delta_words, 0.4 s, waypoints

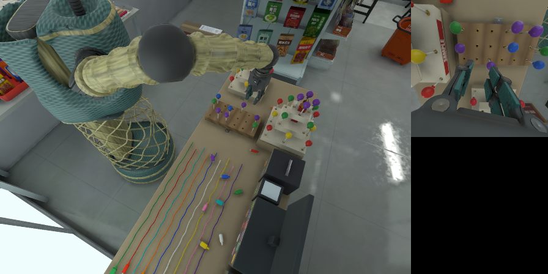R 246 708 648, 1 100 2, -75 -1 66, 35. Base. Camera 1704, 2 86 51, 100 -2 0

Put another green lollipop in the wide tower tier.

R right 14 down 42 near 110 tipnear 1 ccw 15 B500500500
